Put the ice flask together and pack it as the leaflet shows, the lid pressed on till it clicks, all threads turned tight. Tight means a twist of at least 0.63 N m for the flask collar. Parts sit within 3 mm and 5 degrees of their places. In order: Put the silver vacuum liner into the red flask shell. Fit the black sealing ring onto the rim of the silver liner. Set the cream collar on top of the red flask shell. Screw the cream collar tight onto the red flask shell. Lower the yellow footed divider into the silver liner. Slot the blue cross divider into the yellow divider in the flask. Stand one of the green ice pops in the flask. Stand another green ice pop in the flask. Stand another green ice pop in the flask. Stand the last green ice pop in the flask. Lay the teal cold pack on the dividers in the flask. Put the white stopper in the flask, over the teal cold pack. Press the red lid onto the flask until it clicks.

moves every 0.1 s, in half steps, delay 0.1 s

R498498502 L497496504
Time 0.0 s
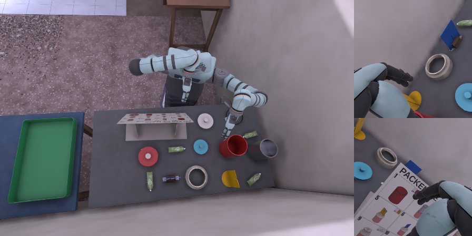C570 R539718365500600500482500402081t513490603i518589604m503590605e472696390 L591719316500600500519500598080t513510603i518411604m503410605e650719363

R499490506e496488512 L499488506e499490504
R501472510498500500500e495458536 L501470508498500500500e502468516
R500454512e495434550 L500452512e503448523
R498444512498500500500e497428550 L498442514498500500500e501438522
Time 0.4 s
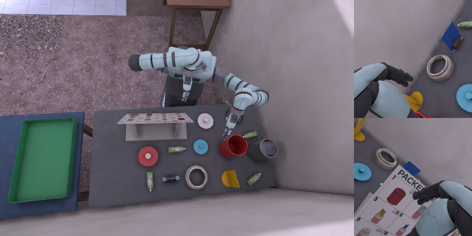C570 R539712365500600499482499402081t513490603i518589604m503590605e472687398 L592713317500600499519501598080t513510603i518411604m503410605e651712366

R499446506e500434540 L499444508e495440519
R498456500e500446528 L498456498500500500500e496450514
R497464495e499452522 L497464493e496454512
R497464493e501452520 L497466495e496456510
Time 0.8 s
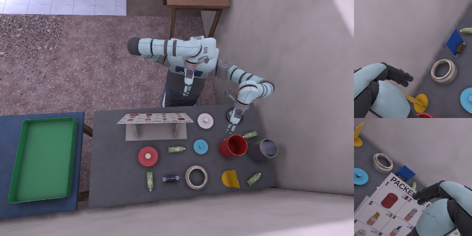C570 R539702366500600499481499402081t513490603i518589604m503590605e472673406 L592702317500600499519501598080t513510603i518411604m503410605e651699371

R497468495e501454516 L498470498500500500500e498458510
R496480499500500500500e498460512 L498482498e501464508
R498494500e497480504 L498496498502500500500
R498500498e500498498
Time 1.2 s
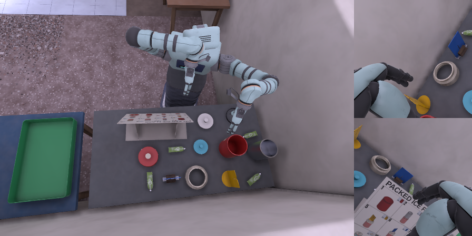C570 R539697365500600500482499402081t513490603i518589604m503590605e472665409 L591698316500600500519500598080t513510603i518411604m503410605e651692373

hold
hold
R499494504500500500500
R499494508 B501499501
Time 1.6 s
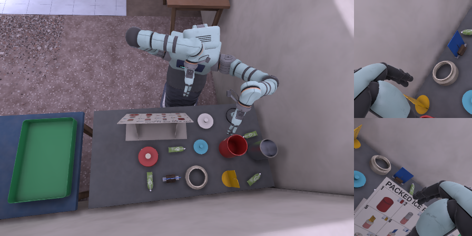C570 R539698364500600500482500402081t513490603i518589604m503590605e472665409 L591699315500600501519499598080t513510603i518411604m503410605e651692373

B508495508
B520488518
B532481528
B541476537
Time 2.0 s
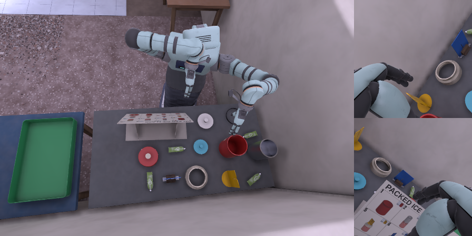C570 R539698358499600500487499401081t513490603i518589604m503590605e468665398 L594698312499600500514500599080t513510603i518411604m503410605e649692370

R491500492 B547472543
B550471545
B550471545
L503494509 B546474541
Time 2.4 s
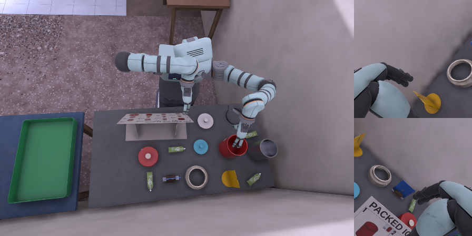C570 R536698335500600500500500400081t513490603i518589604m503590605e463665367 L597699297500600500500500600080t513510603i518411604m503410605e645692364

B539478535
B529483526
B517489516
hold
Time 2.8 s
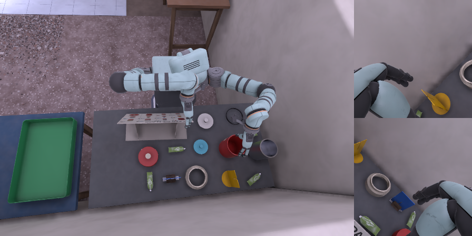C570 R537698321500600500509500400081t513490603i518589604m503590605e461665348 L600700288500600501492499600080t513510603i518411604m503410605e643692361

hold
hold
hold
hold
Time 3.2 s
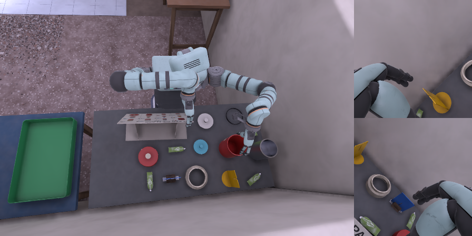C570 R538698323499600499509500400081t513490603i518589604m503590605e461665348 L601699291500600500492500600080t513510603i518411604m503410605e643692361

hold
hold
hold
hold
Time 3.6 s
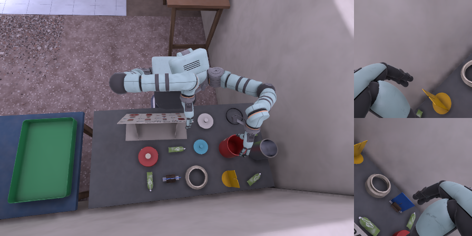C570 R537698322500600500509500400081t513490603i518589604m503590605e461665348 L601699289500600500492500600080t513510603i518411604m503410605e643692361

hold
hold
hold
Li501500500m501500500
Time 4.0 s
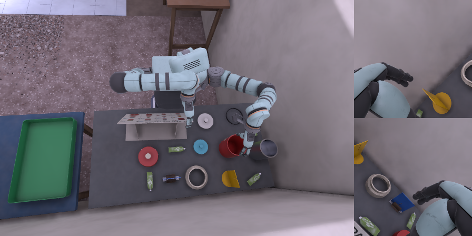C570 R538698322500600500509500400081t513490603i518589604m503590605e461665348 L601699289500600500492500600080t513510603i518411604m503410605e643692360

Li502500500
Lm502500500
hold
hold
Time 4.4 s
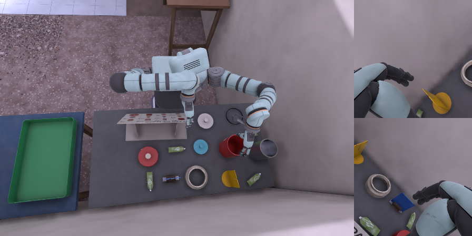C570 R538698322500600500509500400081t513490603i518589604m503590605e461665348 L601699289500600500492500600080t513510603i520411604m505410605e643692361

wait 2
L515506505502504501500t500497501i500507501m500504500
L539518507504508500500t500491501i500512501m500509500
L563530507507512499500t500489501i500514501m500512500
L580538508507516499500t500488500i500512500m500512500
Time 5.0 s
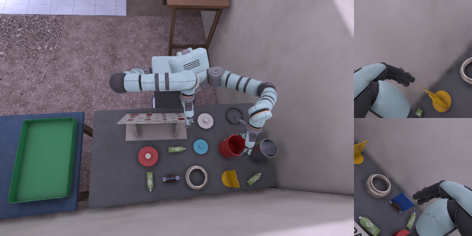C570 R537698322500600500509500400081t513490603i518589604m503590605e461665348 L607702290500600503496497600074t513505605i520420605m505416605e648696364

L594546511509520500500t500489500i500511500m500512500
L603550510511522501500t500488500i500511500m500512500
L605552511510522498500t500487500i500511500m500512500
L605554511511522496500t500488500i500510500m500512500
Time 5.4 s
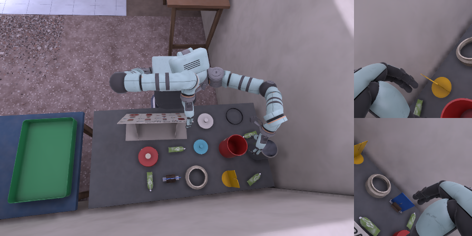C570 R538698322500600500509500400081t513490603i518589604m503590605e461665348 L629714292500600510511490599047t513492605i520434606m505431605e655703372

L603552510511522496500t500490500i500506500m500505500
L603552510511522496500t500497500i500503500m500505500
L604552513511522496500t500497500i500501500m500503500
L601550511509520495500t500496499i500503499m500504499
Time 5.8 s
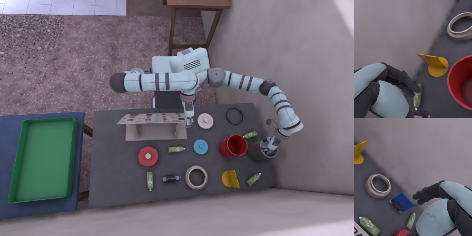C570 R538698322500600500509500400081t513490603i518589604m503590605e461665348 L650725294504599517526483595029t513482605i520441606m505439605e658707375

L588546510509518495500t501485496i499509498m500508497
L575538508507516494500t500497500i500502500m500502500
L554526507504512495500t500502501i501498501m500499501
L533514504504508495500i501495501
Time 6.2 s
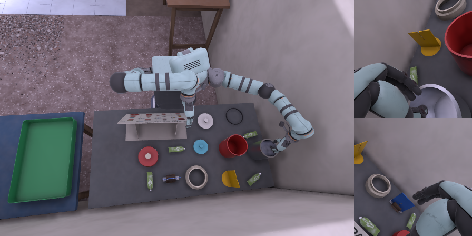C570 R538698322500600500509500400081t513490603i518589604m503590605e461665348 L673737296509597522539476589015t513474603i519446605m505445604e657712371

L514504502
L501498503
hold
hold
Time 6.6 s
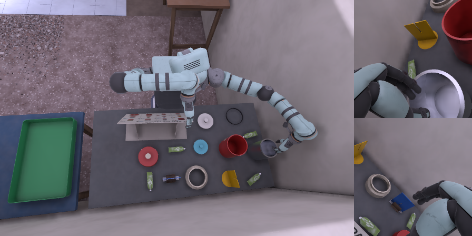C570 R537698322500600500509500400081t513490603i518589604m503590605e461665348 L676738296511597524541474587024t513479605i520442605m505442605e657712369

hold
hold
L495494502
L494492504
hold
